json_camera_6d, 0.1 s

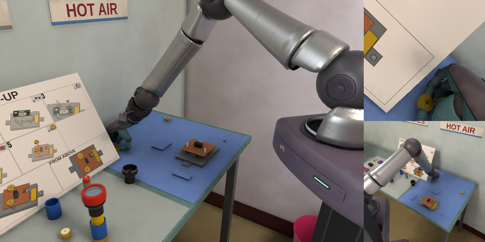R -222 101 954, -2 91 42, -93 -17 32, 10, tips 18 28 106, 18 63 108, 7 43 72, -10 40 64, -21 39 58. Base. Camera 1273, 2 -91 -42
{"arm": {"position": [-0.222, 0.101, 0.954], "rotation": [-0.364, 0.381, -0.850, -0.931, -0.166, 0.324], "gripper": 0.010, "thumb": [0.018, 0.028, 0.106], "index": [0.018, 0.063, 0.108], "middle": [0.007, 0.043, 0.072], "ring": [-0.010, 0.040, 0.064], "little": [-0.021, 0.039, 0.058]}, "base": [0.000, 0.000, 0.000]}

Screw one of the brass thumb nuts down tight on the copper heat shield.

{"arm": {"position": [-0.222, 0.100, 0.953], "rotation": [-0.364, 0.381, -0.850, -0.931, -0.167, 0.324], "gripper": 0.000, "thumb": [0.017, 0.031, 0.105], "index": [0.018, 0.059, 0.106], "middle": [0.007, 0.043, 0.069], "ring": [-0.010, 0.040, 0.061], "little": [-0.021, 0.039, 0.056]}, "base": [0.000, 0.000, 0.000]}
